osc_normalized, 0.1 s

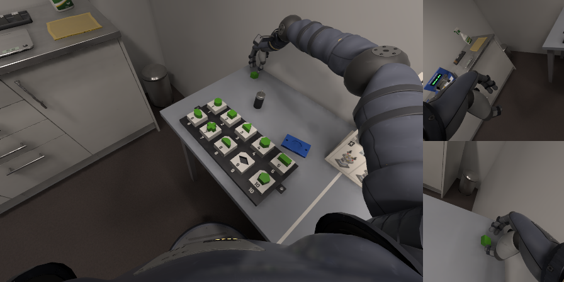R 768 -312 55, 0 0 -100, 97 22 0, 32, tips 15 23 124, 24 71 125, 6 70 125, -10 40 66, -21 39 60. L 340 459 307, 0 0 -100, -100 0 0, 37, tips 15 -21 124, 24 -73 126, 6 -73 126, -10 -41 66, -21 -39 60. Base. Camera 120 -11 507, 54 -8 -84, -15 -99 0

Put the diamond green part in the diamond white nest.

[0.001, -0.001, -0.026, 0.000, 0.000, 0.000, 0.33, 0.000, 0.000, 0.000, 0.000, 0.000, 0.000, 0.000, 0.000, 0.000, 0.000, 0.000, 0.000, 0.000, 0.000, 0.000, 0.000, 0.000, 0.000, 0.000, 0.000, 0.000, 0.22, 0.000, 0.000, 0.000, 0.000, 0.000, 0.000, 0.000, 0.000, 0.000, 0.000, 0.000, 0.000, 0.000, 0.000, 0.000, 0.000, 0.000, 0.000]
